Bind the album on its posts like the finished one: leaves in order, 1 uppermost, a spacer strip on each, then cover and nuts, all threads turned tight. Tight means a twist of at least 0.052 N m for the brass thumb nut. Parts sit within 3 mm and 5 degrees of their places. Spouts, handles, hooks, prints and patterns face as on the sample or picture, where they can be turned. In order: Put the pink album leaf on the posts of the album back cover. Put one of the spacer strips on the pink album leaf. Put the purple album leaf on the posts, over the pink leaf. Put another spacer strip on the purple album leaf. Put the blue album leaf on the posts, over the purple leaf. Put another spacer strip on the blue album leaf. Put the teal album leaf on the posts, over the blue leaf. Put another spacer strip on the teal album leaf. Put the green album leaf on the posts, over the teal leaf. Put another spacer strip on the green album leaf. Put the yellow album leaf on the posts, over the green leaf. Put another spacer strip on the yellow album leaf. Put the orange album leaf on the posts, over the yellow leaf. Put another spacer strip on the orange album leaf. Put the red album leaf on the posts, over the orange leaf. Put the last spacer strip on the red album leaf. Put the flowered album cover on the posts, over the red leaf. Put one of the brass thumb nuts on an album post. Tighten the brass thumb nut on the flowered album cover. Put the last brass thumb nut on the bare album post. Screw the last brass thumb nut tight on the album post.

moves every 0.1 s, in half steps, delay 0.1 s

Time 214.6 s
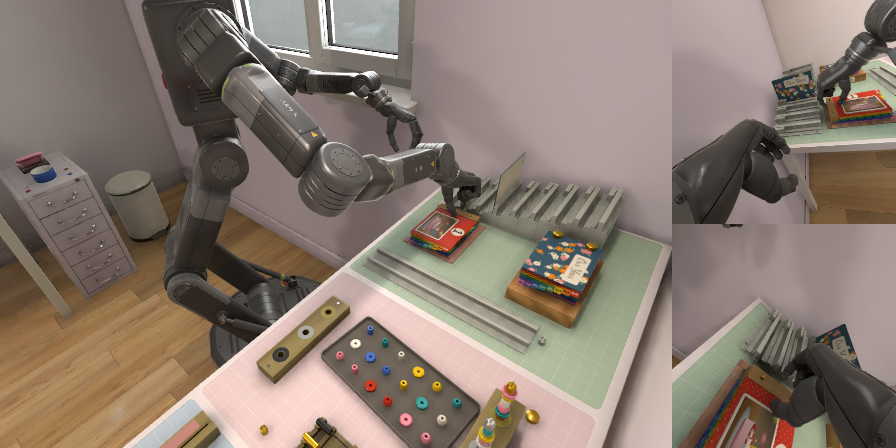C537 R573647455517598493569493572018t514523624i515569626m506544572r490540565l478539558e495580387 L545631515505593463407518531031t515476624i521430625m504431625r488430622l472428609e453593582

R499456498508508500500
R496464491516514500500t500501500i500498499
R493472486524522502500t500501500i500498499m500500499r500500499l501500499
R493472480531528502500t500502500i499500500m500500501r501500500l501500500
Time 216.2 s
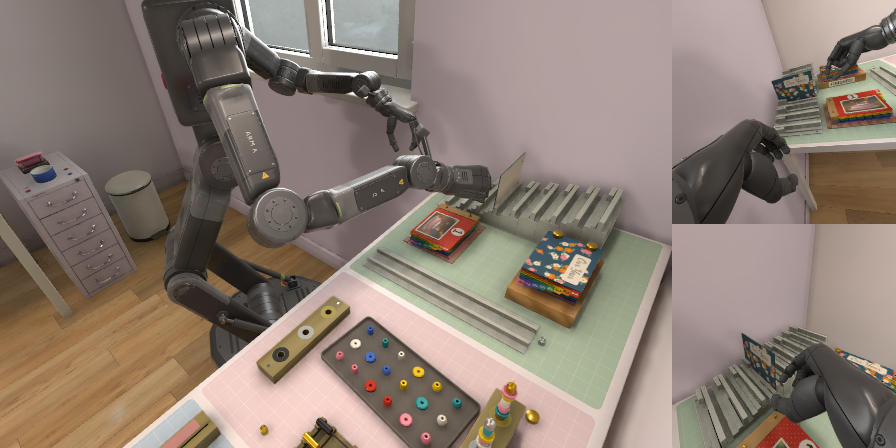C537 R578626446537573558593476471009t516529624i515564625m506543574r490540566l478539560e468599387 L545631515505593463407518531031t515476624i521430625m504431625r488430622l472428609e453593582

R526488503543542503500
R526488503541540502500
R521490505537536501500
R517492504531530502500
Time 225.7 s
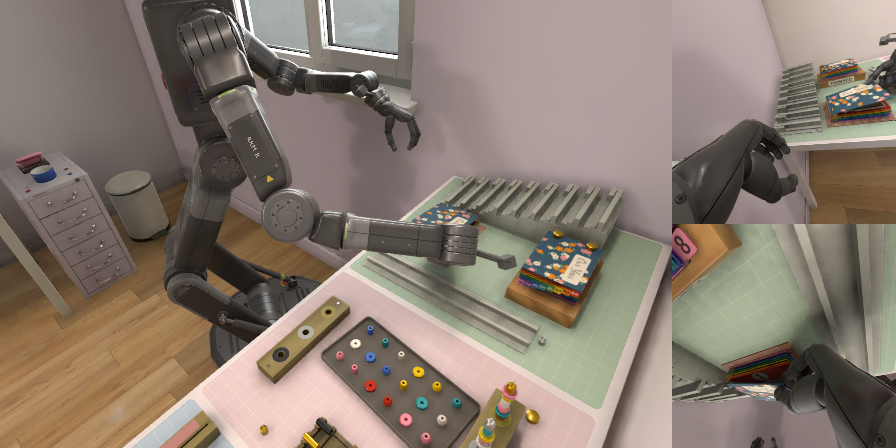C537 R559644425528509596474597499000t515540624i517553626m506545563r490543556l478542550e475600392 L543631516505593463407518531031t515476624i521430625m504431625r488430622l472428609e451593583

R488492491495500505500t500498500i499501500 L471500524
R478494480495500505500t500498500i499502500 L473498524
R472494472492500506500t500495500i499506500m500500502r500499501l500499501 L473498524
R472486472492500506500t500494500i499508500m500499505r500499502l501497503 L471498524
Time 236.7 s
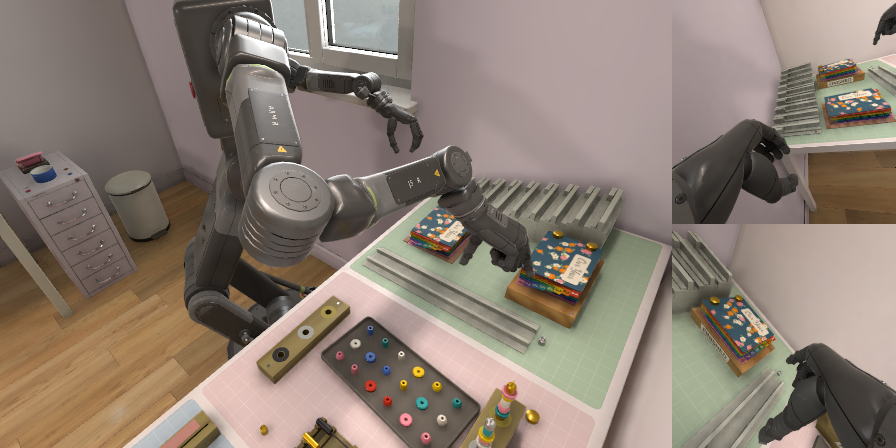C537 R567627378505600498591495459067t515490624i516602625m507543574r490541566l479539559e482563340 L546632514505593463407518532031t515476624i521430625m504431625r488430622l472428609e454591580

R412492457498524501500t500511493i500492498
R402490448498528501500t500511486i500492490
R400488446497528503500t500510484i500489483e374546526
R398490445497528503500t501509489i501490484e365566550
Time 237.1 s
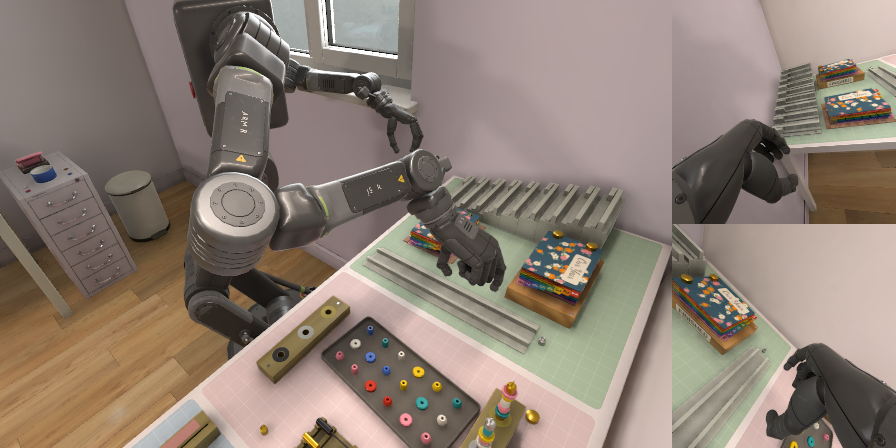C537 R551625369504600497584495446040t516509617i516587623m507543574r490541566l479539559e464565339 L545632514505593463407518532031t515476624i521430625m504431625r488430622l472428609e454591580

R398490447497528503500t501510495i501490491e364574571
R398492447497528503500t500503499i500500499e375570586
R402490448497528503500t500504499i500497499m500500499r500500499l500500499e390560594
R402492448497528503500t500502500i500496500m499500500r500500501l501500500e404554601
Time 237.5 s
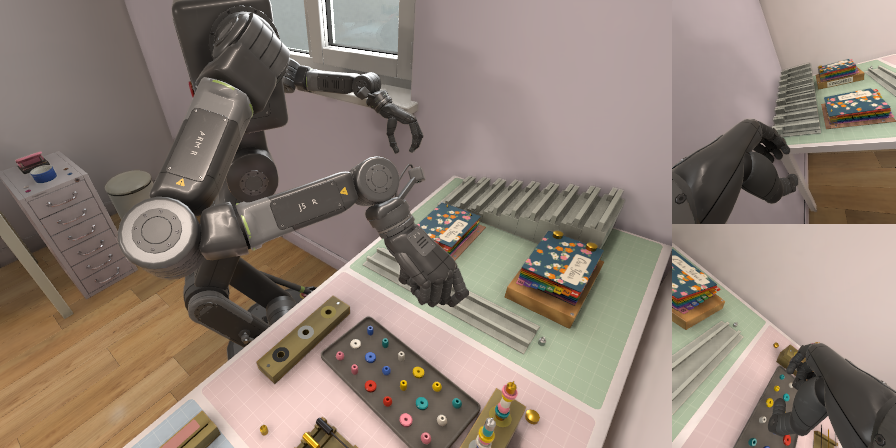C537 R530624358501600495572496430023t517520607i516575608m507543574r490541566l479539559e436579352 L545632514505593463407518532031t515476624i521430625m504431625r488430622l472428609e454591580

R402492448497528503500r500500501e419550609
R400492446497530503500i500499500m500500501l500500501e431542610
R402492448497530503500t500500499i500498499m501500500r500500499l500501500e439514586
R402494446497528503500t500499500i500499500r500499500
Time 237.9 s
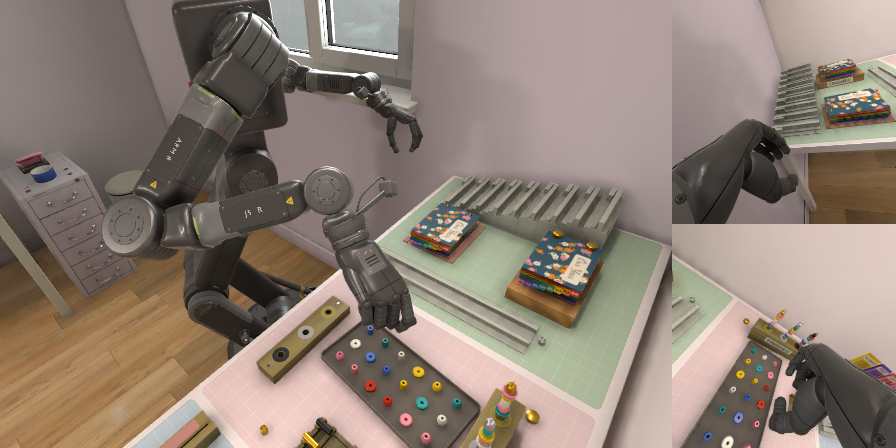C537 R510622346498600494557496418020t517522607i517571608m506543574r490540566l479539559e419588373 L545632514505593463407518532031t515476624i521430625m504431625r488430622l472428609e454591580

R403494444497528503500t500500499i500499500r500499500
R404492440497528503500t500503499i500497499m500500499r500500499l500500499
R405494443497528503500t500501500i500499500m499500500r500501500l500499500e464486544
R406494441499528504500i500501501e476500547
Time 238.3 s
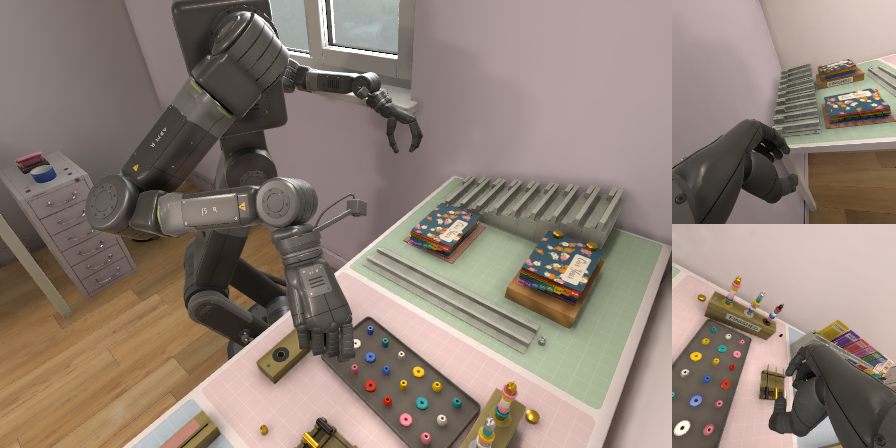C537 R490621335495600493539496408018t517523606i517570607m507543574r490540566l479540559e407585384 L545632514505593463407518532031t515476624i521430625m504431625r488430622l472428609e454591580

R404496440499530504500i500502501m500500501r500500501e490514549
R404496438499530504500i500501500e496514540
R406500439499528504500e494504523
R409500438499528504500e490490508
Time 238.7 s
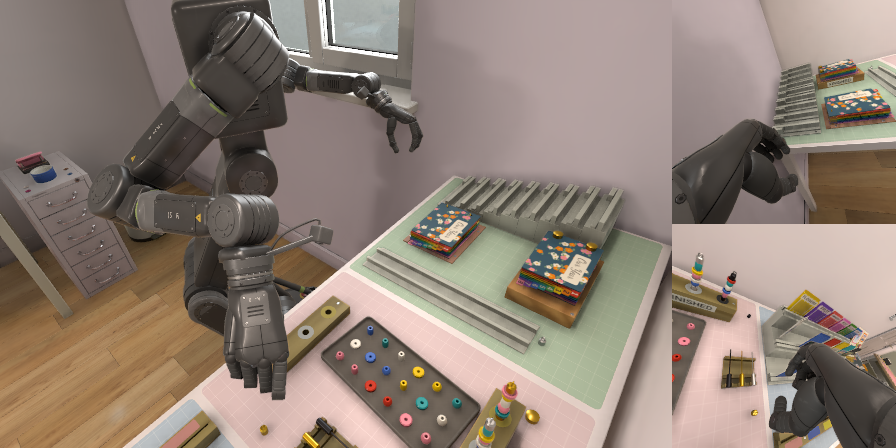C537 R470620322492599494520496402018t517523606i517571608m506543574r490540566l479539559e404586393 L545632514505593463407518532031t515476624i521430625m504431625r488430622l472428609e454591580

R409500436497528503500e500500502
R406498433497530503500e522528503
R409502436499528504500e530536497
R409502436501528504500e521516483
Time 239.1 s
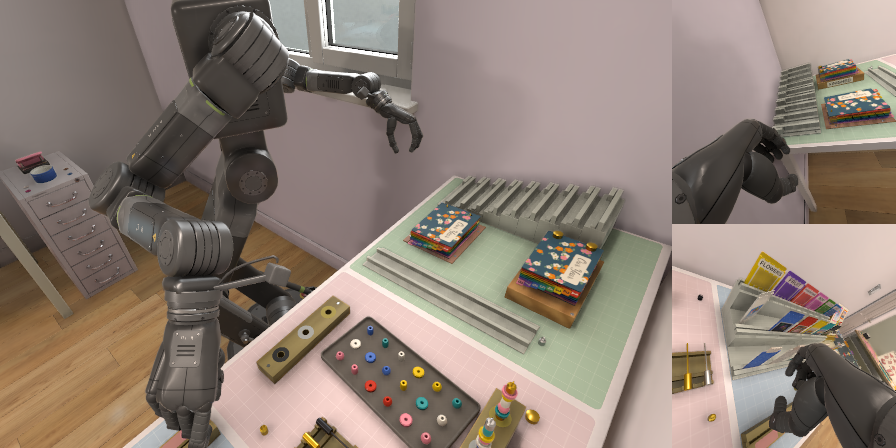C537 R450620309489599495500495400018t517523606i517570608m506543574r490540566l479539559e405587394 L545632514505593463407518532031t515476624i521430625m504431625r488430622l472428609e454591580

R410502432499528504500e520508472
R410500432499530504500e523508467
R411504434499528504500e520502462
R415510437499528504500
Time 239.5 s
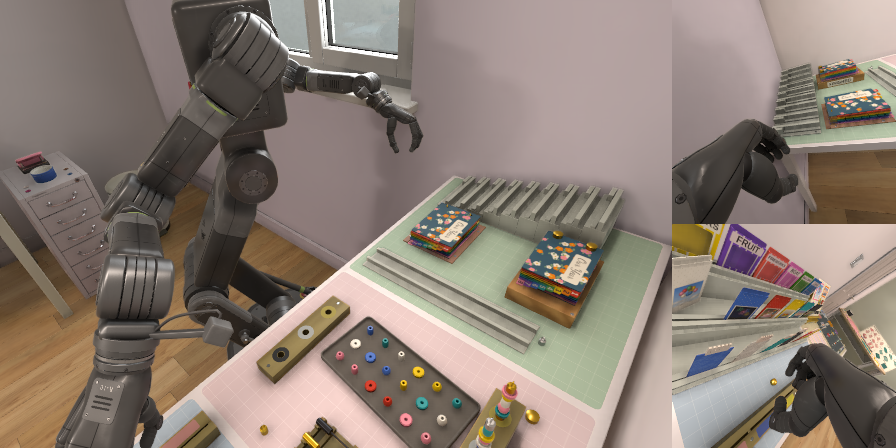C537 R431621295487599499480496402018t517523606i517570608m506543574r490540566l479539559e409590389 L545632514505593463407518532031t515476624i521430625m504431625r488430622l472428609e454591580

R420518441499526504500
R440534452499520504500
R459552465499512504500
R481566479
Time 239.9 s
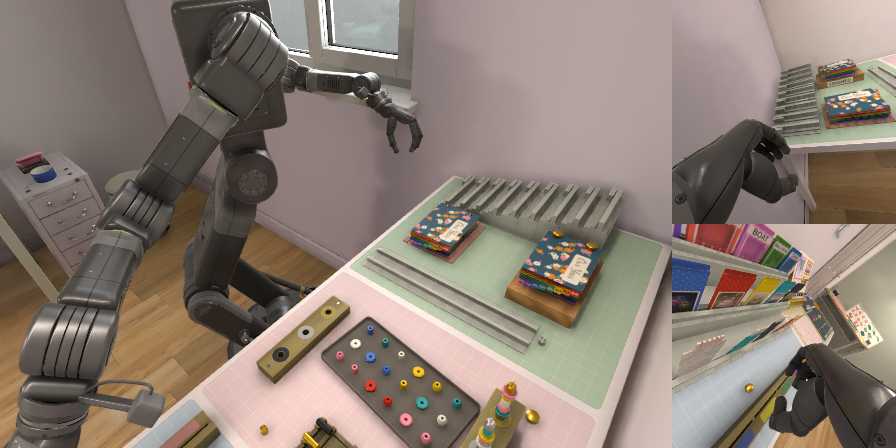C537 R415625283485599502464496407018t517523606i517570608m506543574r490540566l479539559e412588381 L545632514505593463407518532031t515476624i521430625m504431625r488430622l472428609e454591580

R493572488498502501500
R498572493
R499572496
R499564498
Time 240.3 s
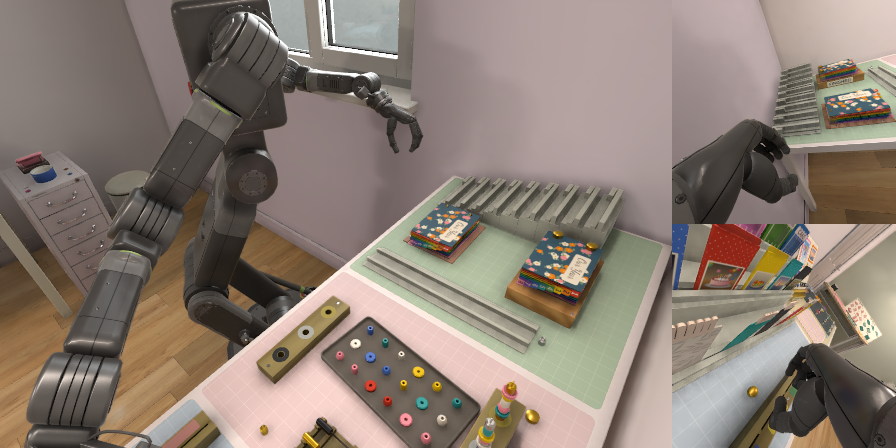C537 R412640280484599502461495408018t517523606i517570608m506543574r490540566l479539559e417591380 L545632514505593463407518532031t515476624i521430625m504431625r488430622l472428609e454591580

R500552498
R502528499
R502508500
hold
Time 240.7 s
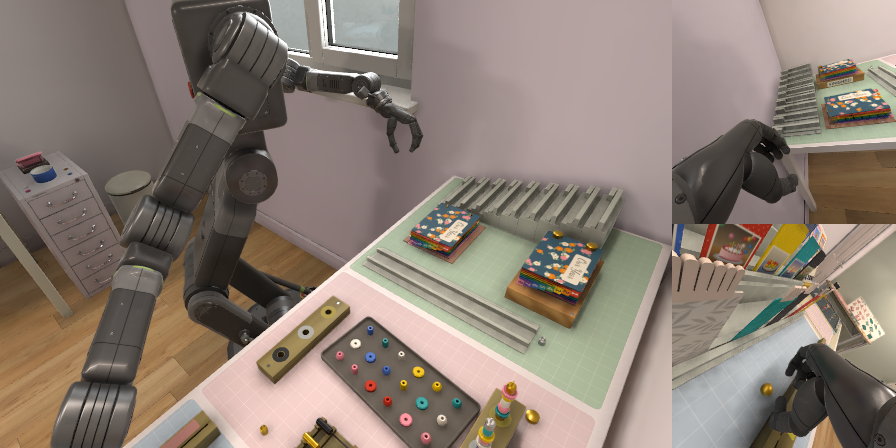C537 R412651279484599502461495408018t517523606i517570608m506543575r490540566l479539559e420594379 L545632514505593463407518532031t515476624i521430625m504431625r488430622l472428609e454591580

hold
hold
hold
R504496501
hold
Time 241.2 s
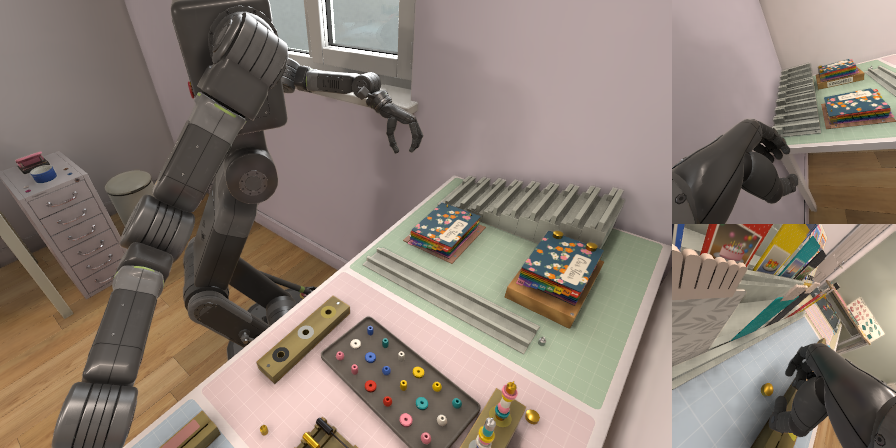C537 R412651279484599501461495408018t517523606i517570608m506543574r490540566l479539559e420594379 L545632514505593463407518532031t515476624i521430625m504431625r488430622l472428609e454591580

hold
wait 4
R503512503
R503528503
R503534503
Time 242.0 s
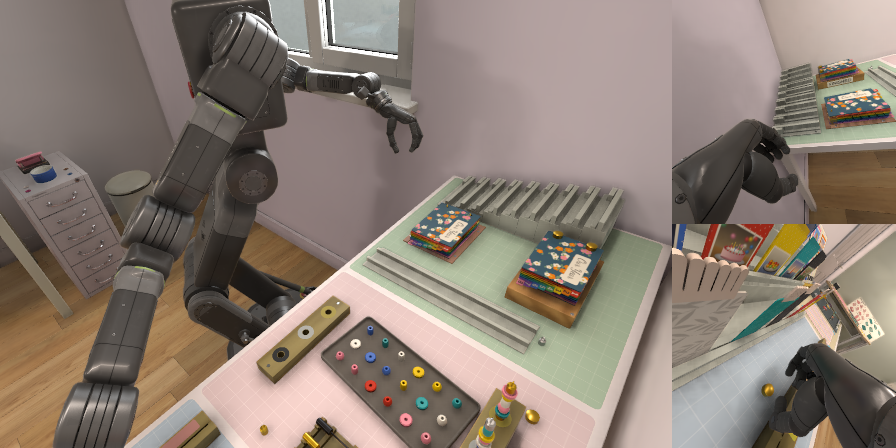C537 R412652279484599501461495408018t517523606i517570608m506543574r490540566l479539559e421594379 L545632514505593463407518532031t515476624i521430625m504431625r488430622l472428609e454591580

R503530503
R503528503
R501524502
R502512500
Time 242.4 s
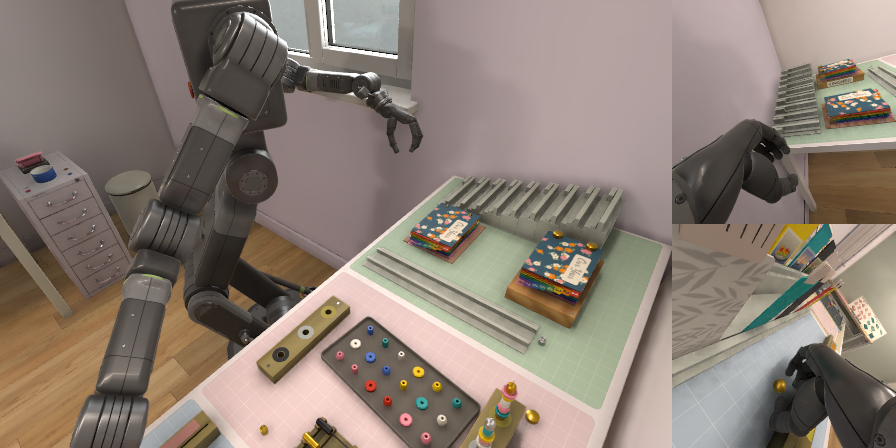C537 R413659279484599502461495408018t517523606i517570608m506543574r490540566l479539559e423596378 L545632514505593463407518532031t515476624i521430625m504431625r488430622l472428609e454591580

hold
hold
Rt501502500i500497500
Rt501508500i501492500
Rt501505501i500499500
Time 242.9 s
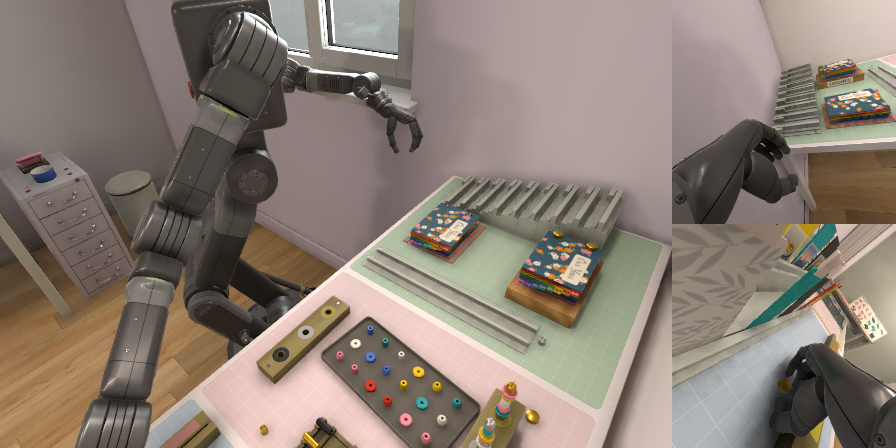C537 R413661279484599501461495408018t516523606i517570608m506543575r490540566l479539559e424596378 L545632514505593463407518532031t515476624i521430625m504431625r488430622l472428609e454591580

Rt500503500i500498499m500500498r500500498l500501499
Rt500502499i500498499m500500497r500500497l501500497
Rm500500497r500500497l501500497
Rt500502499i500497499m500500497r500500497l501500497
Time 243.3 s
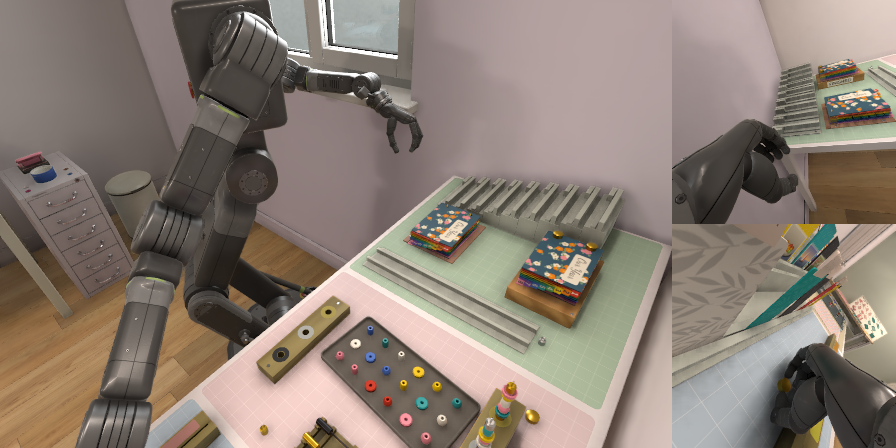C537 R413661279484599501461495408010t517529606i518565607m506544573r490540565l479539558e424596378 L545632514505593463407518532031t515476624i521430625m504431625r488430622l472428609e454591580

Rt501502499i501497499m500500497r500500497
Rt501502500m500500497r500500497l500500498
Rt500502500m500500497r500500497l500501498
Rt500503500i500497500m500500497
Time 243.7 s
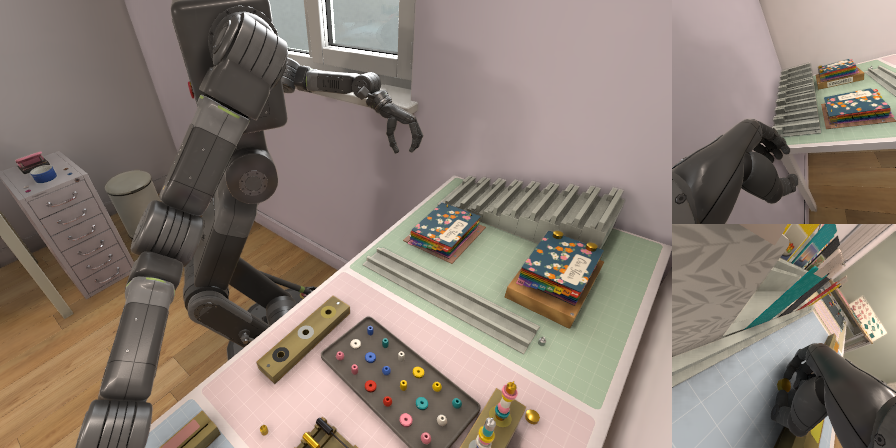C537 R413661279484599501461495408007t518531605i518563606m506544568r491540561l479539554e424596378 L545632514505593463407518532031t515476624i521430625m504431625r488430622l472428609e454591580

Rm500500497r499501498l500501499
Rm500501498l500501499
Rt500504499i500496499
R501486502m500501499r500501499
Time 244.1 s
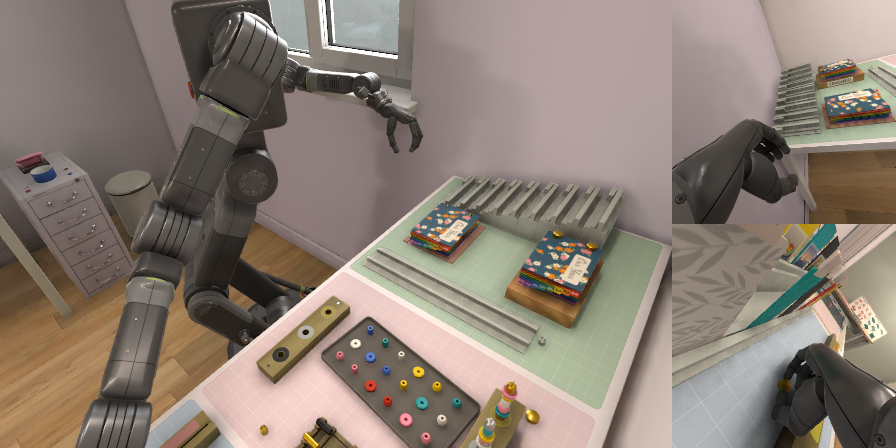C537 R413661279484599501461495408007t517531606i518563607m506544565r490541558l479541553e424596378 L545632514505593463407518532031t515476624i521430625m504431625r488430622l472428609e454591580

R501464502
R501440502
R501426502
R502414507
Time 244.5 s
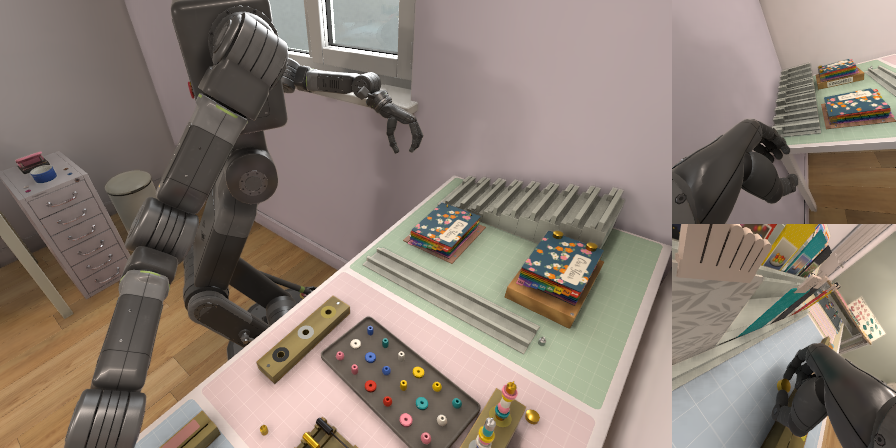C537 R413653279484599501461495408007t517531606i518562608m506545564r490541558l479541553e422595379 L545632514505593463407518532031t515476624i521430625m504431625r488430622l472428609e454591580

R503402511
R512392519
R520392528500496500500
R539406541500490500500
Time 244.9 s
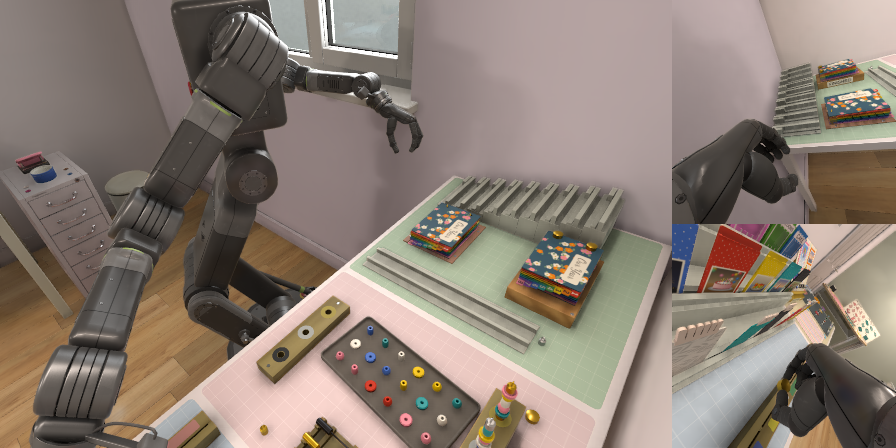C537 R414634281484599501462494408007t517531606i518562608m506545564r490541558l479541552e416591381 L545632514505593463407518532031t515476624i521430625m504431625r488430622l472428609e454591580

R562432555502482500500
R580462566502476500500
R587484572502472500500
R592496575500470500500
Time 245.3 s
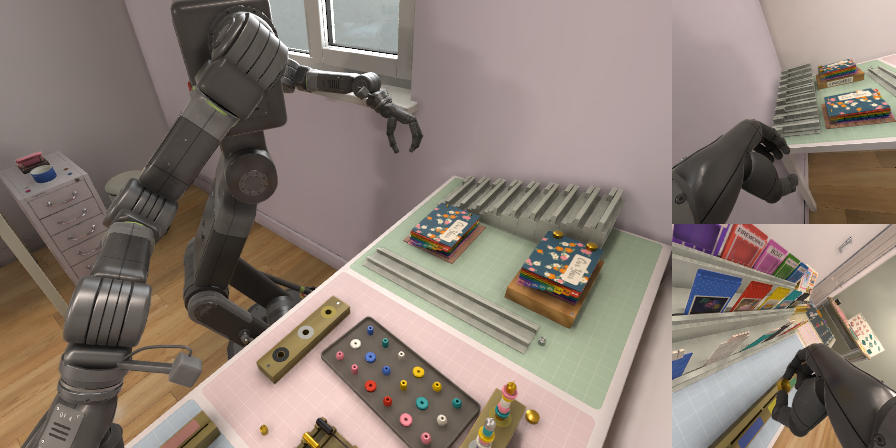C537 R426622292483599499474494404007t517531606i518562608m506545564r490541558l479541552e411590387 L545632514505593463407518532031t515476624i521430625m504431625r488430622l472428609e454591580

R593500573500470498500
R595500574500470498500
R595500572502470500500
R594500569502468500500e488496522
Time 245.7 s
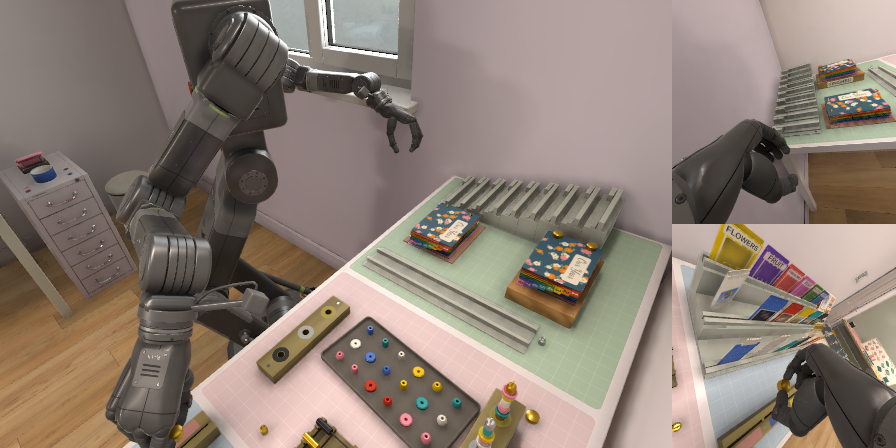C537 R445622307484599495495494400007t517531606i518562608m506545564r490541558l479541552e411594396 L545632514505593463407518532031t515476624i521430625m504431625r488430622l472428609e454591580

R594502567500468500500e467468506
R594504567500466498500e453448488
R596506568502464499500e459446473
R597508566502460499500e480466472
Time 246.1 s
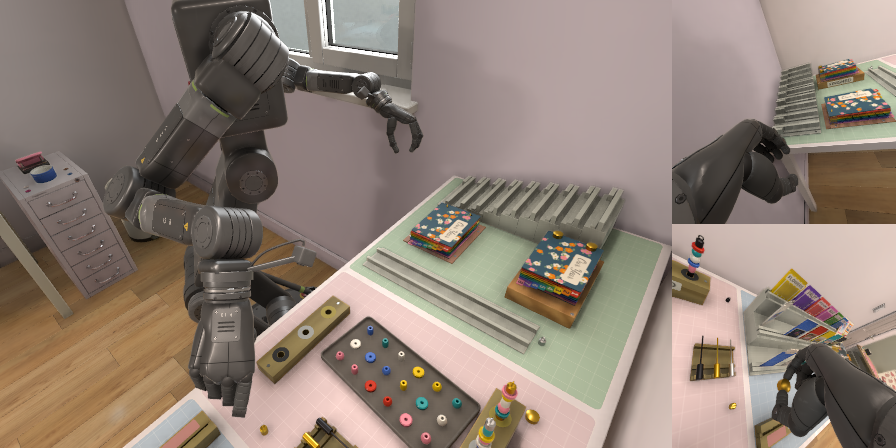C537 R463622321485598491517494402007t517531606i518562608m506545564r490541558l479541552e406590398 L545632514505593463407518532031t515476624i521430625m504431625r488430622l472428609e454591580

R598510560500458498500e502492478
R599514558500456498500
R599514556500454500500
R601514557502454500500
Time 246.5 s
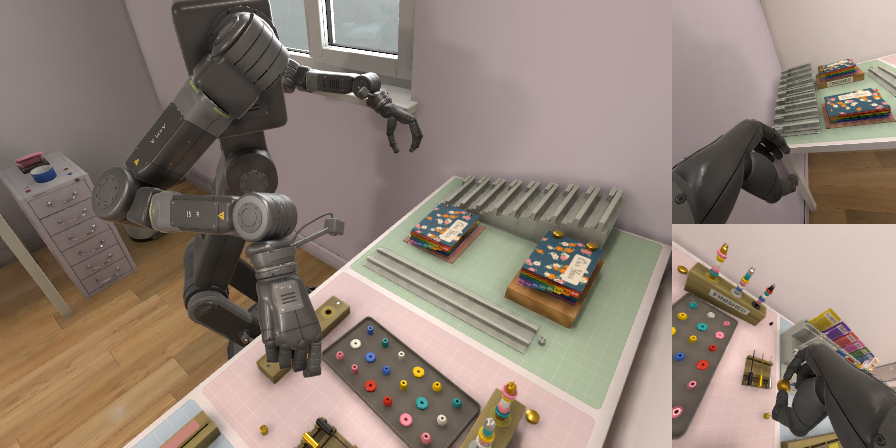C537 R482625333488599488545494411007t517531606i518562608m506545564r490541558l479541552e405587393 L545632514505593463407518532031t515476624i521430625m504431625r488430622l472428609e454591580

R600514554502454500500
R600516554500452498500
R599516556500452498500e537508454
R598516560500452498500
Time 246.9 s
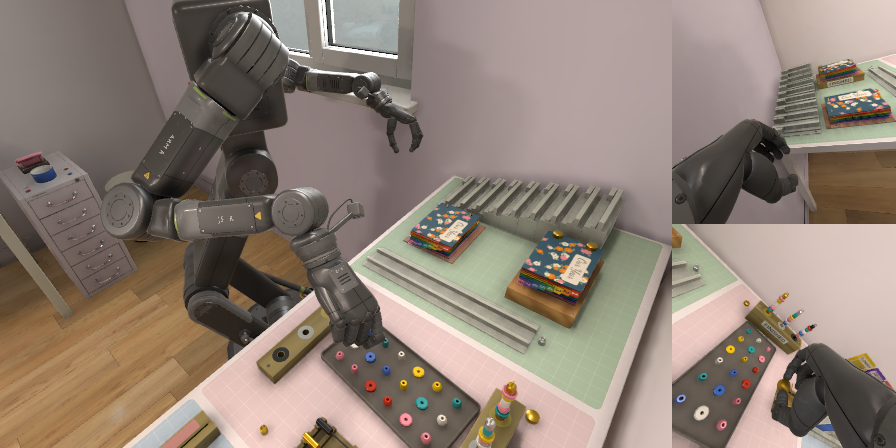C537 R503628344493599485572494431007t517531606i518562608m506545564r490541558l479541552e411590386 L545632514505593463407518532031t515476624i521430625m504431625r488430622l472428609e454591580

R594514561500452500500
R592512567500450500500
R589510570500450500500
R584510575502448499500
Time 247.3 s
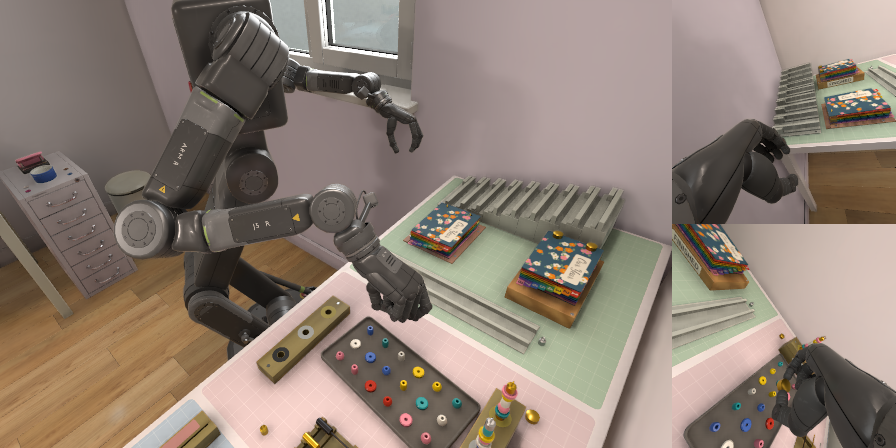C537 R521631357498599483591495459007t517531606i518562608m506545564r490541558l479541552e421592376 L545632514505593463407518532031t515476624i521430625m504431625r488430622l472428609e454591580

R581510580502448499500
R573510585500448500500
R569506592500448500500e571496450
R563504594500448500500
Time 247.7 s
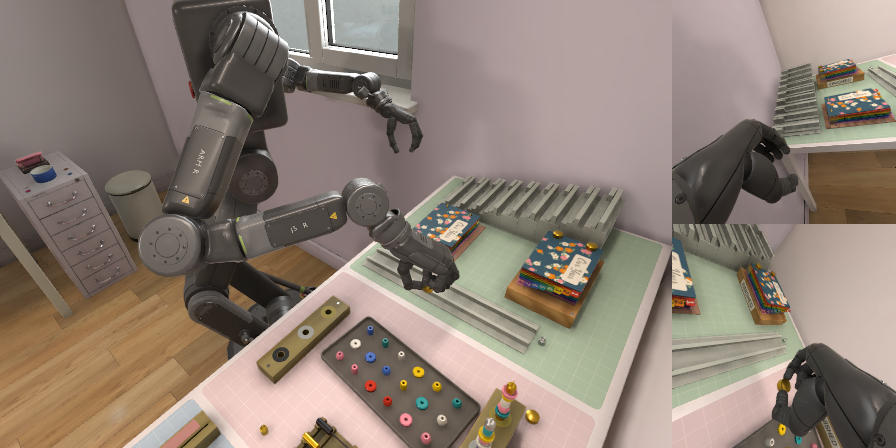C537 R537634373504599483600495494007t517531606i518562608m506545564r490541558l479541552e433593367 L545632514505593463407518532031t515476624i521430625m504431625r488430622l472428609e454591580

R558504597502448500500
R557504601502446499500
R555504601502446499500
R555504601502446500500
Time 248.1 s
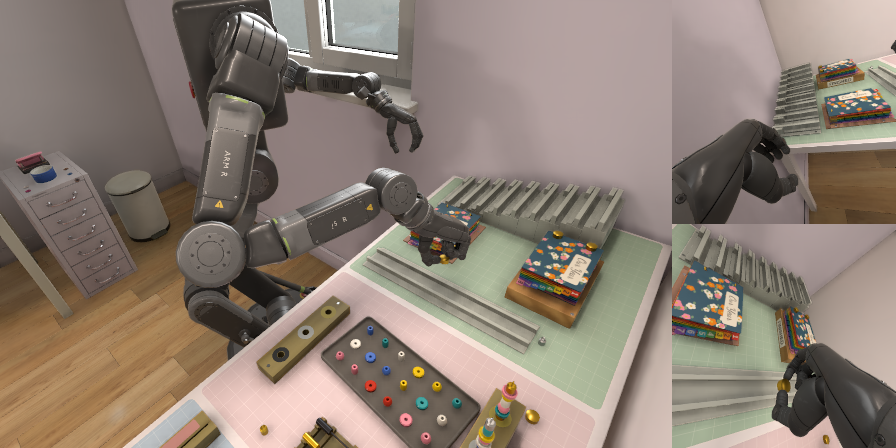C537 R549635393510599486595495531007t517531606i518562608m506545564r490541558l479541552e449592358 L545632514505593463407518532031t515476624i521430625m504431625r488430622l472428609e454591580

R555502601502446500500
R555502601500448500500
R555502601502448499500
R554502603502446499500e603508526
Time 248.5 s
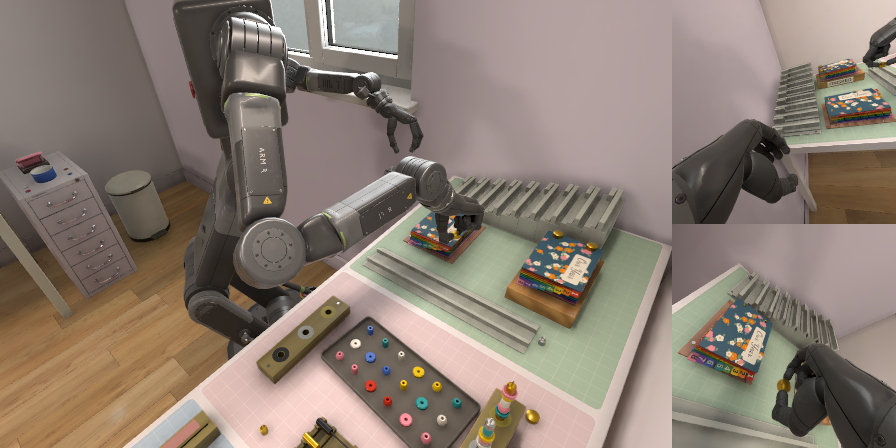C537 R560636413514599490578496563007t517531606i518562608m506545564r490541558l479541552e471591355 L545632514505593463407518532031t515476624i521430625m504431625r488430622l472428609e454591580

R554502603502446499500e603512541
R552502602502448500500e598516554
R553502598502448500500
R550506589502452500500
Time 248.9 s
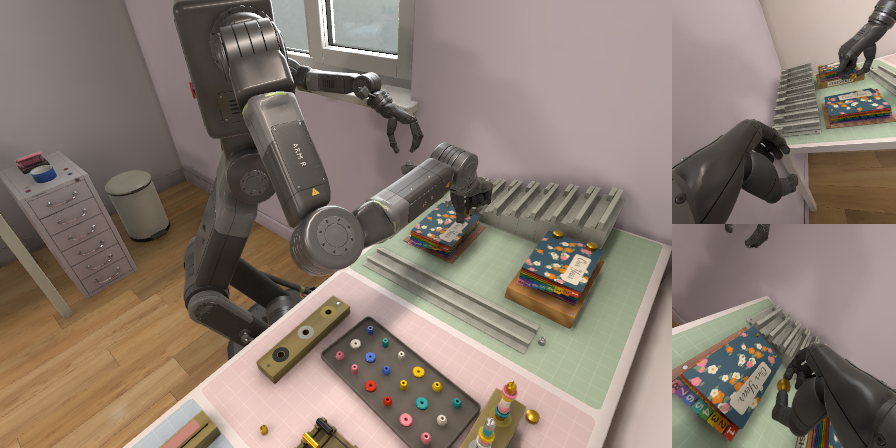C537 R571637433516599496550496587007t517531606i518562608m506545564r490541558l479541552e491593362 L545632514505593463407518532031t515476624i521430625m504431625r488430622l472428609e454591580

R544516577502458499500
R535524558502466499500
R525530539500474498500
R515522522500484500500
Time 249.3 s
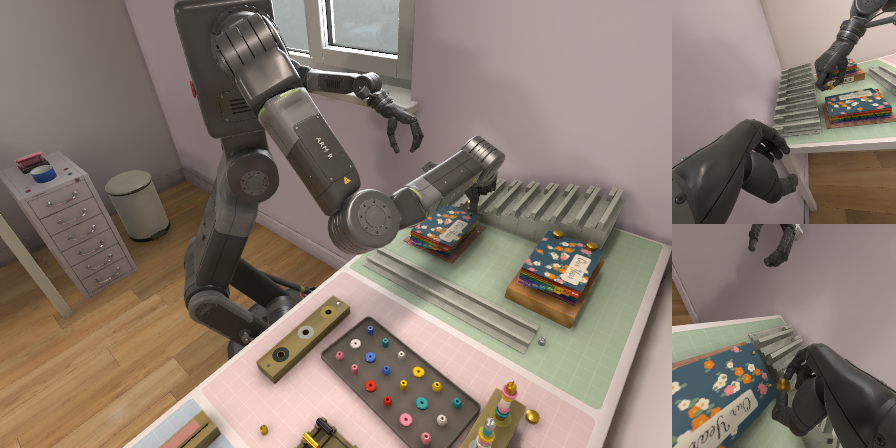C537 R579641448516599501524495597007t517531606i518562608m506545564r490541558l479541552e506595375 L546632514505593463407518532031t515476624i521430625m504431625r488430622l472428609e454591580

R506512510
hold
hold
hold
hold
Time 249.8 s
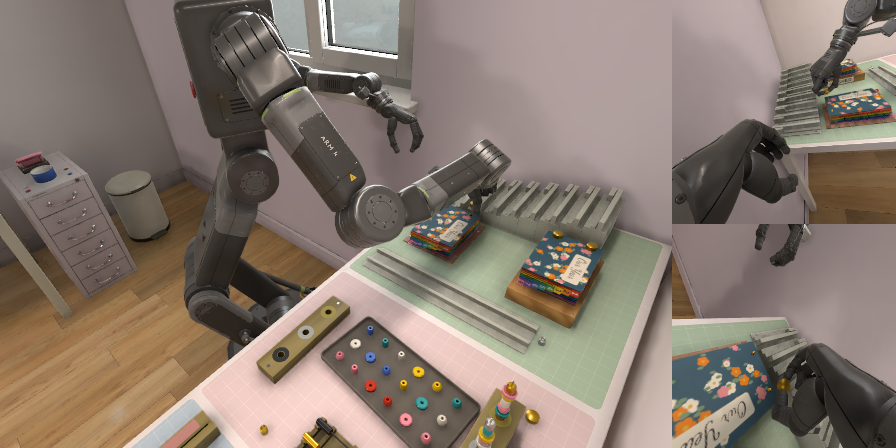C537 R581644450516599502519495598007t517531606i518562608m506545564r490541558l479541552e509596380 L546632514505593463407518532031t515476624i521430625m504431625r488430622l472428609e454591580

hold
R497498497
hold
hold
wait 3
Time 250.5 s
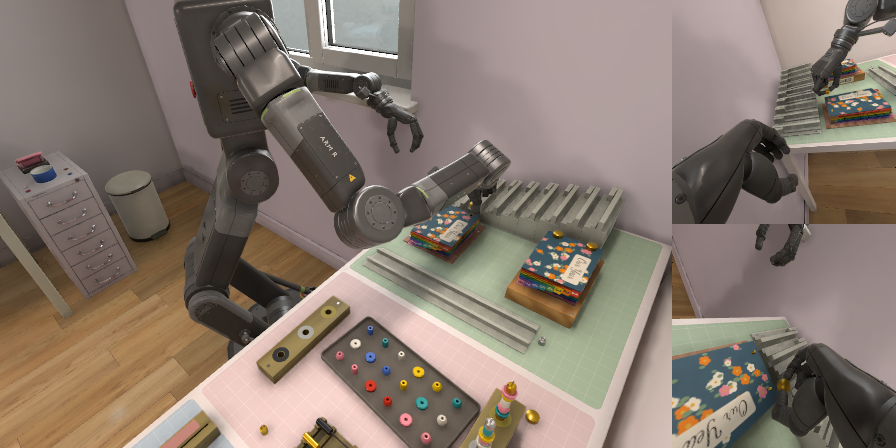C537 R581644449516599502519495598007t517531606i518562608m506545564r490541558l479541552e509596379 L546632514505593463407518532031t515476624i521430625m504431625r488430622l472428609e454591580

hold
R496512499
R496524499
R496526499
R498518500
R498512500
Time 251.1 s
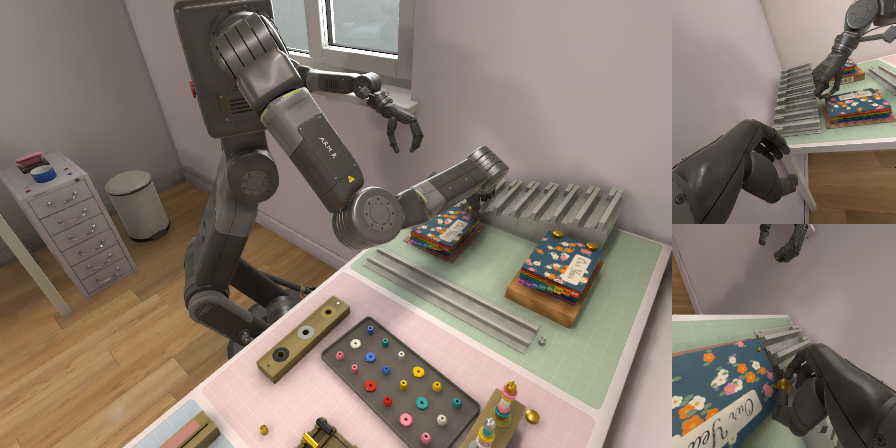C537 R581648449516599502519495598007t517531606i518562608m506545564r490541558l479541552e508597380 L546632514505593463407518532031t515476624i521430625m504431625r488430622l472428609e454591580

R498510500
hold
hold
hold
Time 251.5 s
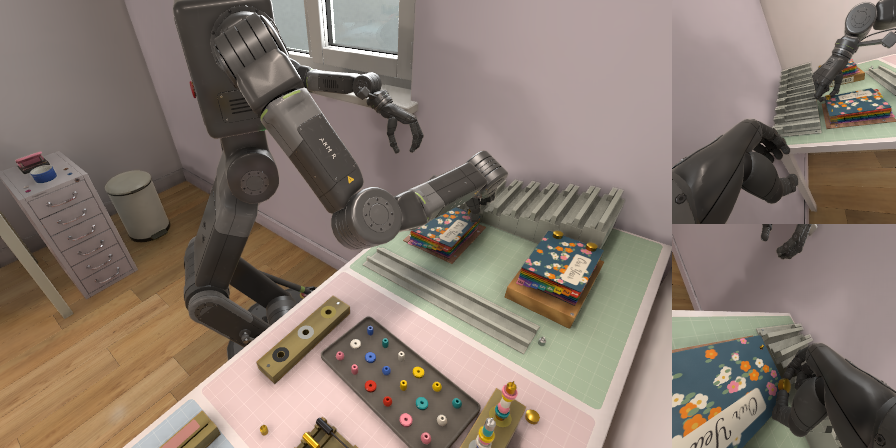C537 R581650449516599502519495598007t517532606i518562607m506545564r490541558l479541552e508597381 L546632514505593463407518532031t515476624i521430625m504431625r488430622l472428609e454591580

R496502501
R494502500
hold
hold
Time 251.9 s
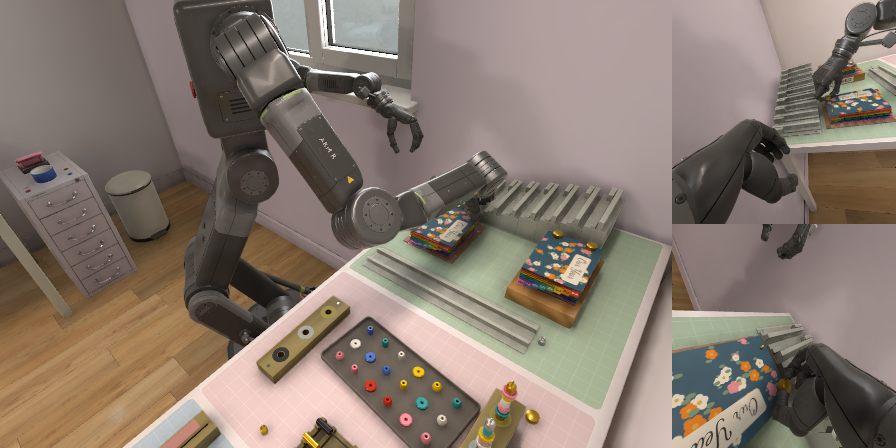C537 R580650449516599502519495598007t517532606i518562607m506545564r490541558l479541552e508597381 L546632514505593463407518532031t515476624i521430625m504431625r488430622l472428609e454591580

hold
R496496499
R496488499
R496484499
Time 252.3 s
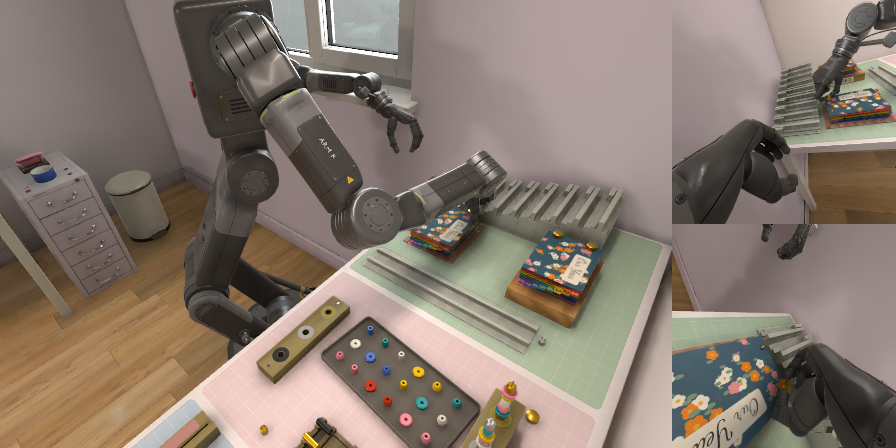C537 R580649449516599502519495598007t517532606i518562607m506545564r490541558l479541552e508597380 L546632514505593463407518532031t515476624i521430625m504431625r488430622l472428609e454591580

R498480500
hold
R500492500
hold
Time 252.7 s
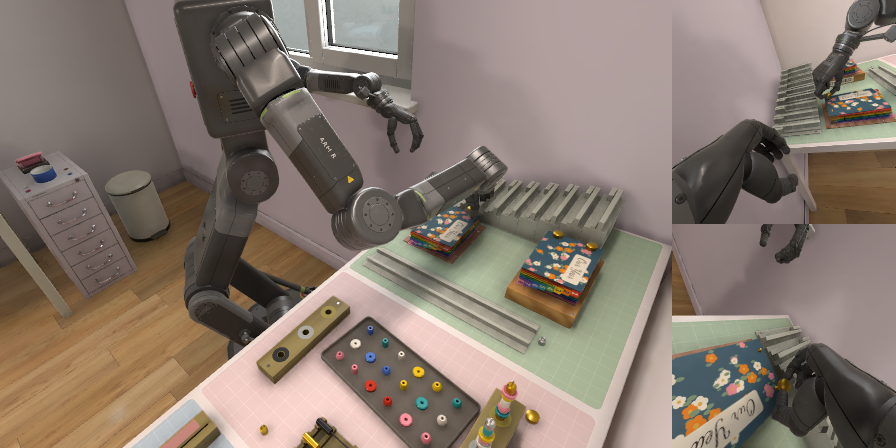C537 R580647449516599502519495598007t517532606i518562608m506545564r490541558l479541552e508596379 L546632514505593463407518532031t515476624i521430625m504431625r488430622l472428609e454591580

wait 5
R498504501
R498510501
R498512501
R500508502
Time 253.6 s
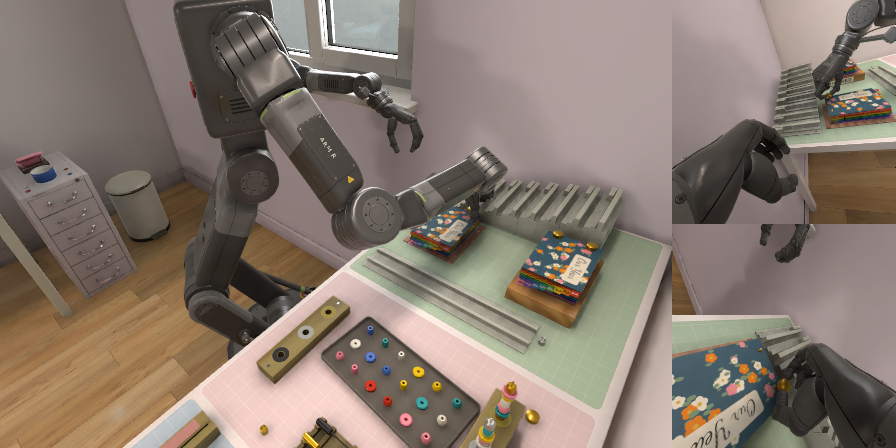C537 R580648449516599502519495598007t517532606i518562608m506545564r490541558l479541552e508597380 L546632514505593463407518532031t515476624i521430625m504431625r488430622l472428609e454591580

R498508501
R498506500
R498504500
hold
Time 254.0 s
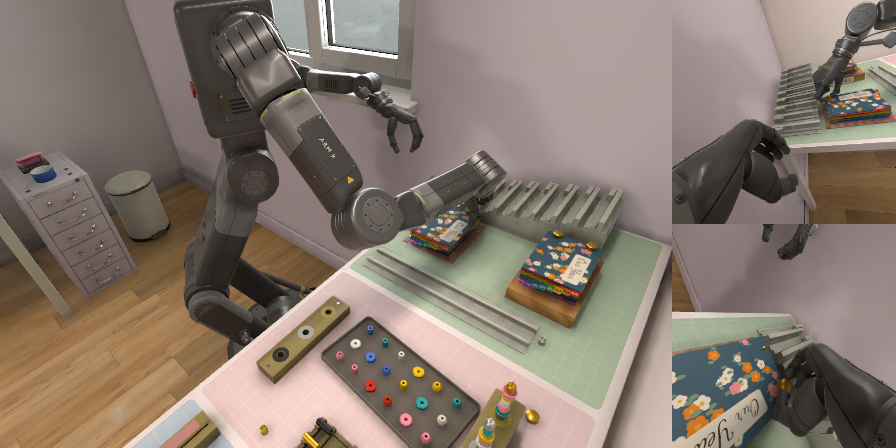C537 R580650449516599502519495598007t517531606i518562608m506545564r490541558l479541552e507597380 L546632514505593463407518532031t515476624i521430625m504431625r488430622l472428609e454591580

hold
R498500500500528500500t501505498i501496498r500501499
R498500500500560500500t501506498i501494498m500500499l500500499e458526502
R498500501500582498500l500501499
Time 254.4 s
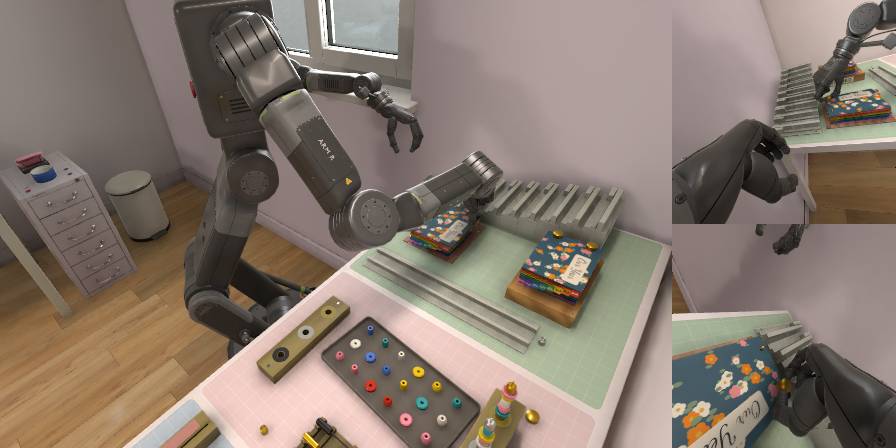C537 R580650449516599500530495595006t517532606i518562607m506545564r490542557l479541552e507598380 L546632514505593463407518532031t515476624i521430625m504431625r488430622l472428609e454591580

R498498501500590498500t501506498r500501499
R498498501500592498500m500500499
R500498500500592500500l500500499
R500500500498594500500i501495497
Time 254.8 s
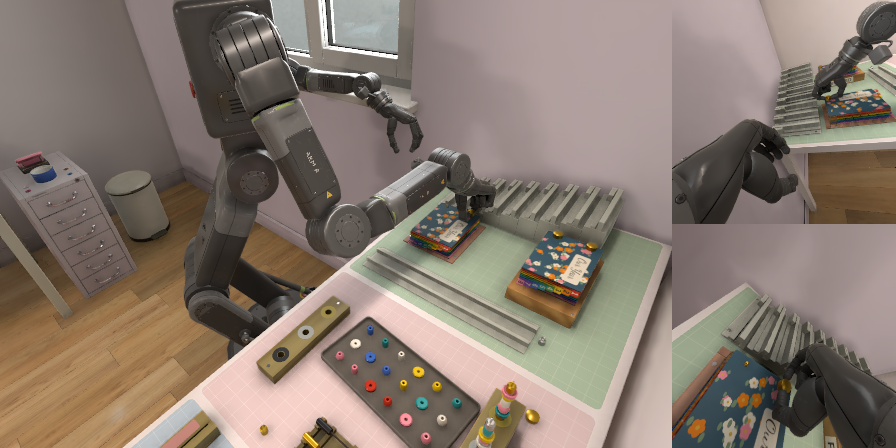C537 R580650449514599491579494561006t517532606i518562608m506545563r490543557l478542551e495607387 L545632514505593463407518532031t515476624i521430625m504431625r488430622l472428609e454591580

R498500500498594500500e470536608
R498500501498594500500e502514581
R500500502498592500500e536496554
R500498500498588500500e554486540
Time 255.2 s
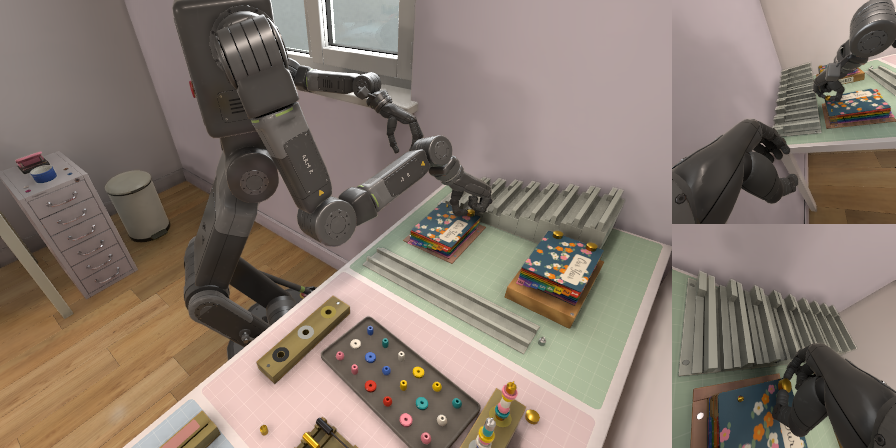C537 R579650449505599485600495502006t517532606i518562607m506545563r490543556l478542551e489614406 L545632514505593463407518532031t515476624i521430625m504431625r488430622l472428609e454591580

R500498500498578500500t501504498i501496498e557482537
R500498500498554500500t500501500i500498500e545484526
R500498500500522500500t500499500i500501500
R500498498502470500500i500501500e502494453
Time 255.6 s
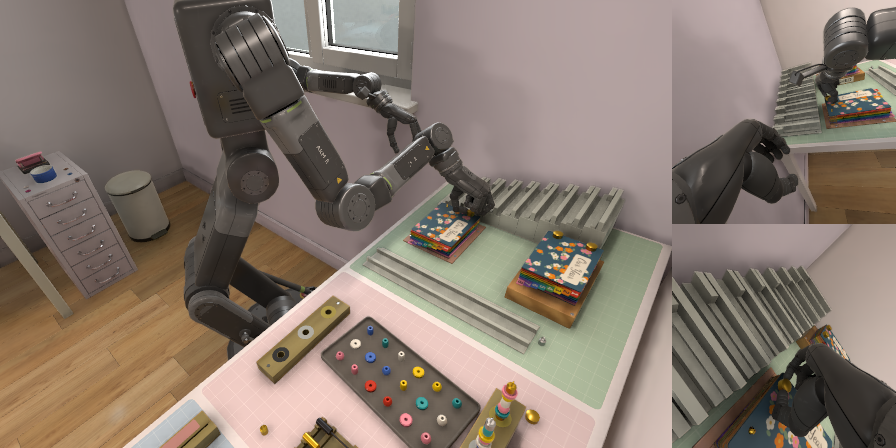C537 R579650449499599483591494458007t517532606i518563608m506545563r490543556l478542551e499611412 L546632514505593463407518532031t515476624i521430625m504431625r488430622l472428609e454591580

R499500496506424500500t500498500i500502500
R500500494511394499500t500497500i500502500
R499498496514382502500t500496500i500503499e506454355
R499496498514388503500i500503500m500500501
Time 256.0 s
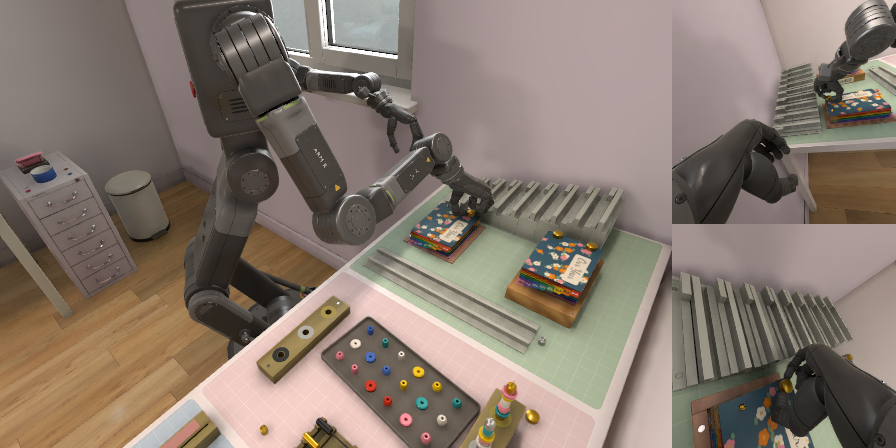C537 R580651449506599489599495509011t517529606i518565608m506545563r490543556l478542551e498609397 L545632514505593463407518532031t515476624i521430625m504431625r488430622l472428609e454591580

R500496500511398505500t500498500i499502500m500499505r500498504l500499501
R500496500511408505500m500498507r500499504l501498505
R502496499509414504500m500499507r500499503l500498504
R503496497507420506500m500500506r500498504l501498504
